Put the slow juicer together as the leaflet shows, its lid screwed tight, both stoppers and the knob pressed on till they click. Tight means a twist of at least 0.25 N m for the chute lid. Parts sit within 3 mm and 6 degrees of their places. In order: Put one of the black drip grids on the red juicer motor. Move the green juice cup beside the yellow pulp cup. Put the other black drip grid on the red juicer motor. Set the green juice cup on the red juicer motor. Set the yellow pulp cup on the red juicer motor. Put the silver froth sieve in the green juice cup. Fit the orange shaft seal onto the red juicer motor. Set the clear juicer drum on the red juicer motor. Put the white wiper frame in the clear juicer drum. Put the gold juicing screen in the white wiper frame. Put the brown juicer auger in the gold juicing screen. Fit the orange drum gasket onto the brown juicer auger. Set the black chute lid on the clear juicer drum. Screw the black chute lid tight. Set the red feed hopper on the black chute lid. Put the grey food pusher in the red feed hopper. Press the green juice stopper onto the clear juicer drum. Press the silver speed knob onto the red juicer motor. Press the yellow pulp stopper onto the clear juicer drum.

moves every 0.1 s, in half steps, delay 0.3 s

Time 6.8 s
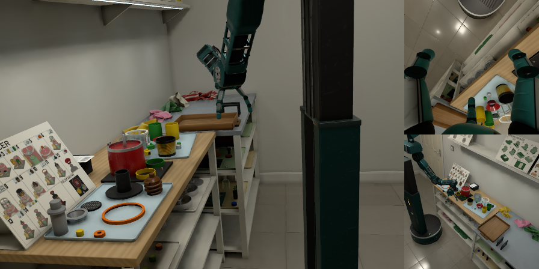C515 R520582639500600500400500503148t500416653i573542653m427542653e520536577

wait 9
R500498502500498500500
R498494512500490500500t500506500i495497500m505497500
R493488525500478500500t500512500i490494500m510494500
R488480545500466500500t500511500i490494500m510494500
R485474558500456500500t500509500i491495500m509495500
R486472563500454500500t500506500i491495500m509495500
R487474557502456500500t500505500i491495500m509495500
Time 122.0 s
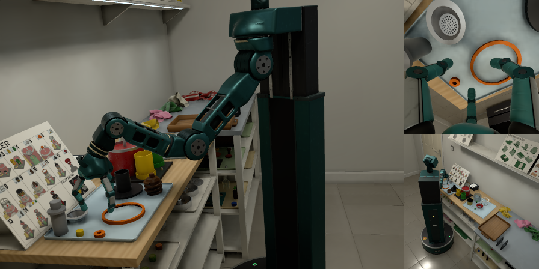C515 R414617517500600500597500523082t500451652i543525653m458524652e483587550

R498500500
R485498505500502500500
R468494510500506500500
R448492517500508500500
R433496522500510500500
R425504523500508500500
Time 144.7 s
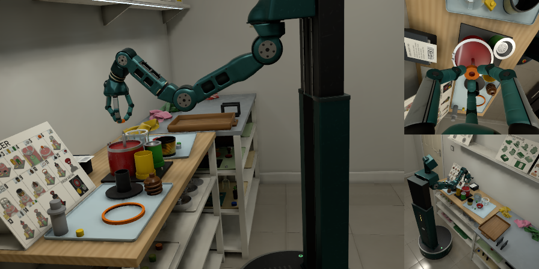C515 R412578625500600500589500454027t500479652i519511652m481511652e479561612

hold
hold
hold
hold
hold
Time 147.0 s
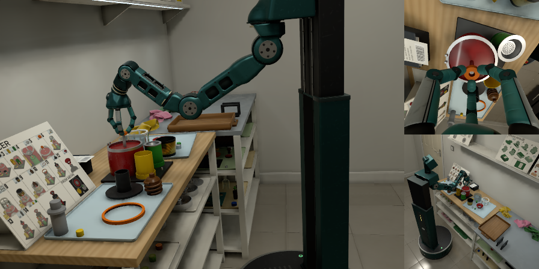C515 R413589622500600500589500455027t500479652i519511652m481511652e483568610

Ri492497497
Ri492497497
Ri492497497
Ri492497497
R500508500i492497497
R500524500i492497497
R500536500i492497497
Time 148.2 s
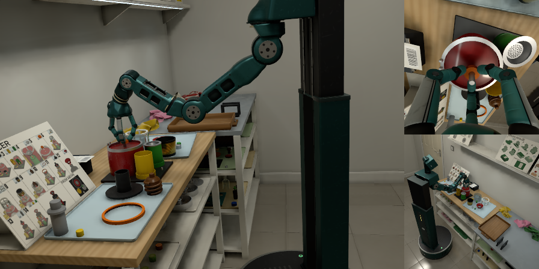C515 R413598622500600500589500455027t500479652i519511652m481511652e486572610

Ri492497497
hold
hold
R500498500t500503499i496498498m504497498
Rt500501500i499500500m501500500
R500496500t500499500i501501500m499500500
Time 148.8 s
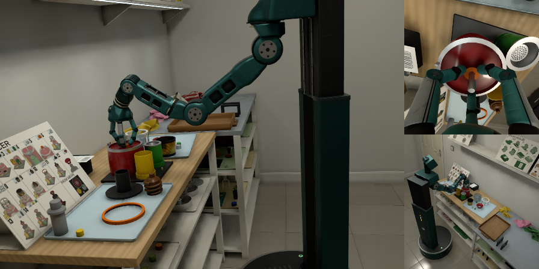C515 R413601622500600500589500455027t500479652i519511652m481511652e487573609

R500492500t500498500i501501500m499501500
R500474500t500498500i502501500m498501500
R500454500t500497500i502501500m498501500
R500444502t500491500i507504500m493504500
R499446506500502500500t500486500i512507500m488507500
R498458522500508500500t500483500i515509500m484509500
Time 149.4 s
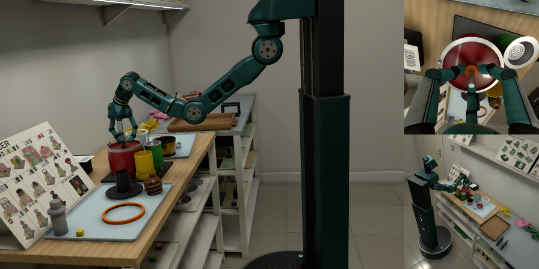C515 R413597622500600500589500455032t500476653i521512652m479512652e487572610

R496472542500518500500t500482500i517510500m483510500
R491484570500534500500t500482500i517510500m483510500
R489492594500544500500t500482500i517510500m483510500
R490508608500540500500t500482500i516509500m484509500
R493528613500530500500t500482500i516509500m484509500
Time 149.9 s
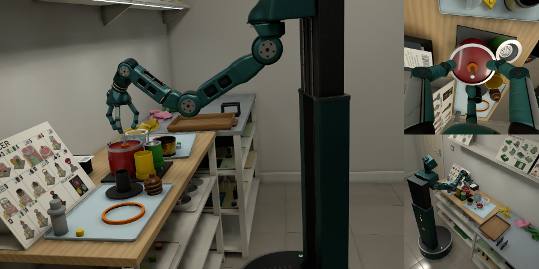C515 R413586629500600500584500446074t500455653i538522653m461523652e482566612

R495544613500512500500t500482500i515509500m485509500
R498552609502496500500m490506500
R499552602502486502500
R500548589502484502500
R500540567502488502500t500501500
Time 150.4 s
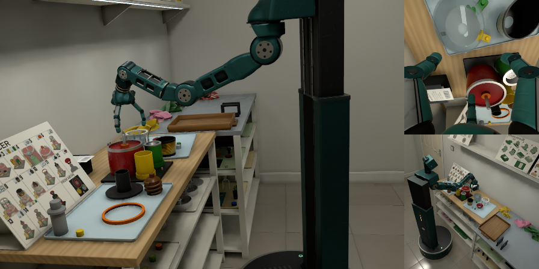C515 R411592659501600499568499426131t500426653i563536653m436537653e481558626

R498530542502492502500
R499518518
R499504504
hold
R500500500
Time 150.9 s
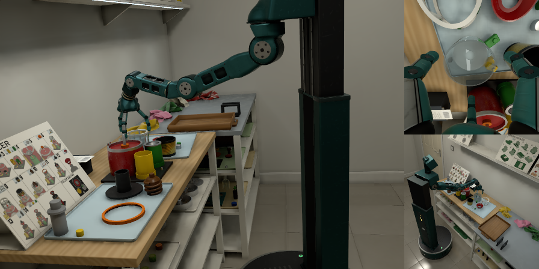C515 R411603677500600500575500433137t500423653i566538653m434538653e483553637

hold
R498502500
R496512499
R494526499500500498500
R494536499
R498538500
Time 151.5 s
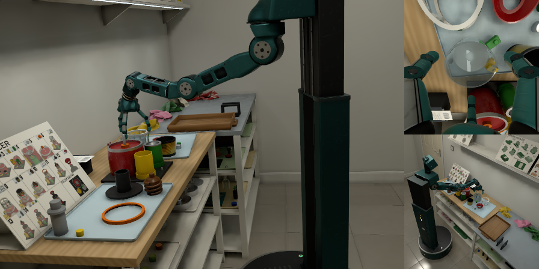C515 R411603678500600500575500434137t500423653i566538653m434538653e483553638

R500532498
R500524500
hold
R500504500
hold
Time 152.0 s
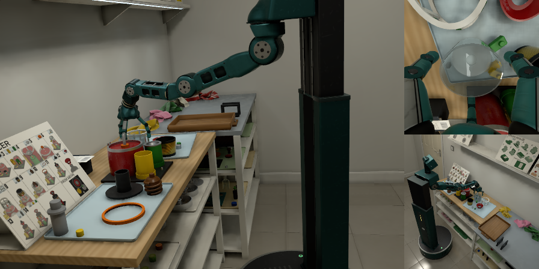C515 R410612677501600500575499434137t500423653i566538653m434538653e483552638

hold
Rt500503500i499499500m501499500
Rt500505500i497498500m503498500
hold
Ri497498499m503498499
Rt500502499i497498499m503498499
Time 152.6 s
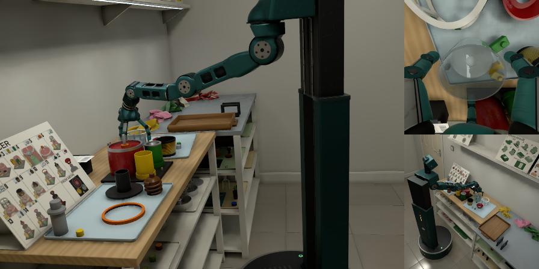C515 R410614677501600500575500434134t500425653i565538653m434538653e482552638

Ri497498500m503498500
Rt500502500i496497500m505497500
Rt500503500i495497500m505497500
Rt500503500i499500500
Rt500503500m499500500
R500498500t500502501i493496501m506496501
Rt500509501i484491501m515491501
Rt500515501i476486500m524487500
Rt500516501i476486500m524486500
hold
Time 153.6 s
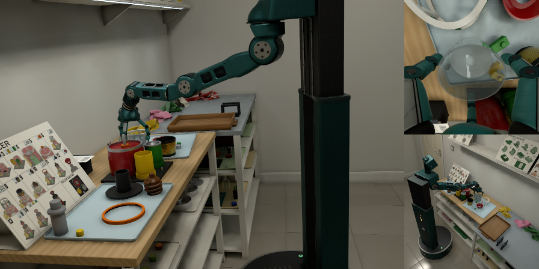C515 R410614677501600500575500434119t500432653i559534652m442534652e482552638

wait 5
R500494500
R500474498
R501450494
R503428474500498500500
R503410450500496500500
R505400432500498500500
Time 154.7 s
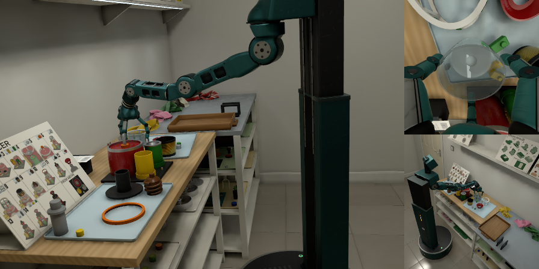C515 R410610677500600500575500434117t500433653i558534652m443533652e483552637

R506398422500504498500
R507394418498510498500
R505396416498516498500
R506414403498518500500
R508438390500516500500
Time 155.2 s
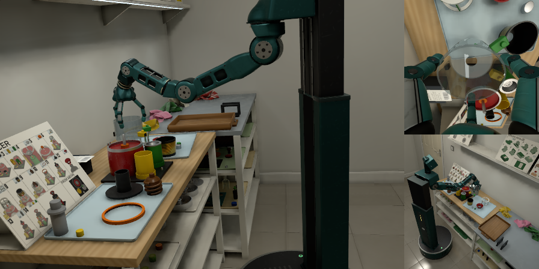C515 R411585661500600501574501433117t500433653i558534652m443533652e481556631

R508464381500510498500
R507484385
R506500412498502498500
R505512442
R502528470
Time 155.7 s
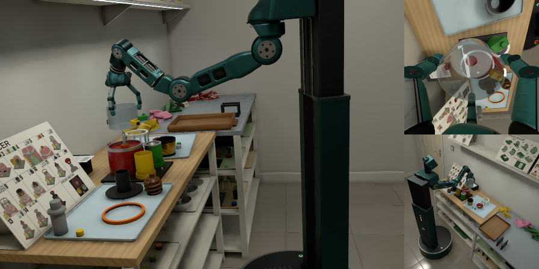C515 R412568633500600500566501424117t500433653i558534652m443533652e476552615

R500542490
R500546500i476487500m524488500
R500540500i476487500m524488500
R502524500i476487500m524488500
R502508500i476487500m524488500
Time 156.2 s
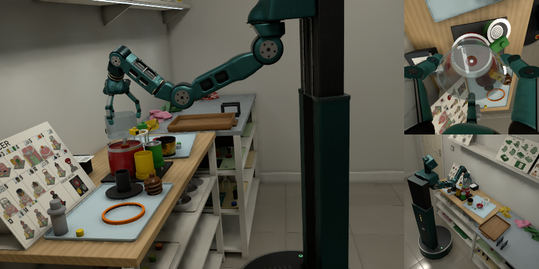C515 R413576622500600500565500424117t500433653i558534652m443533652e477556607

Ri476487500m524488500
Ri476487500m524488500
Ri476487500m524488500
Ri476487500m524488500
R502500500i476487500m524488500
R502502500i476487500m524488500
Ri476487500m524488500
R500504500i476487500m524488500
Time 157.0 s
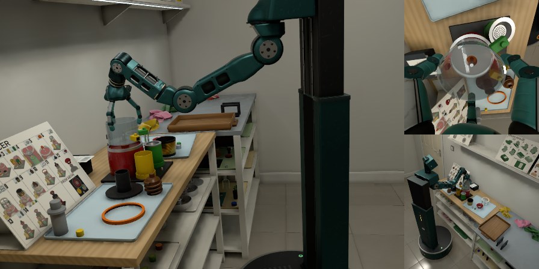C515 R413580622500600500565499424117t500433653i558534652m443533652e479560607

R500508500i476487500m524488500
R500510500i476487500m524488500
R500510500i476487500m524488500
R502508500i475487500m524488500
R502506500i475487500m524488500
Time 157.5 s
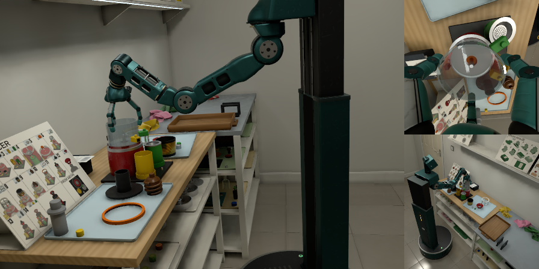C515 R413582622500600500565499424117t500433653i558534652m443533652e479561607

R502504500i475487500m524488500
R500504500i476487500m524488500
R500506500i476488500m524488500
R500510500i476488500m525488500
R500512500i475488500m525488500
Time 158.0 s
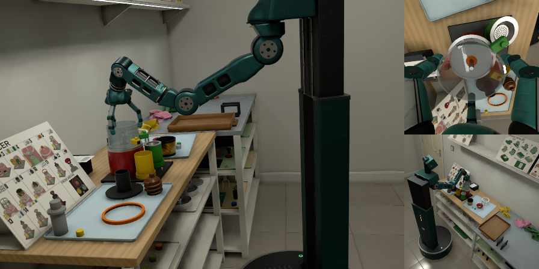C515 R413584622500600500565500424117t500433653i558533652m443533652e480562607

R500512500i476488500m525488500
R498500502500500498500i476488500m525488500
R498498502i475488500m525489500
Ri475488500m525489500
Ri475488500m525489500
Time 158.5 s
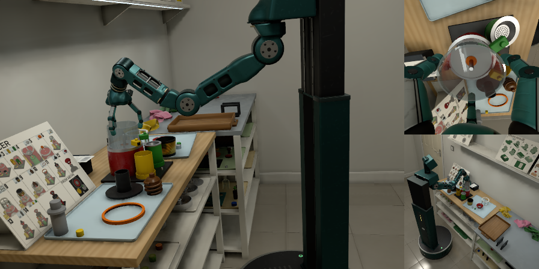C515 R414585622499600500565501424117t500433653i558534652m443533652e481564607

Ri475488500m525489500
Ri475488500m525489500
R500502500i475488500m525489500
R500504500i475488500m525489500
R500508500i475488500m525489500
R500512500i475488500m525489500
R498514500i475488500m525489500
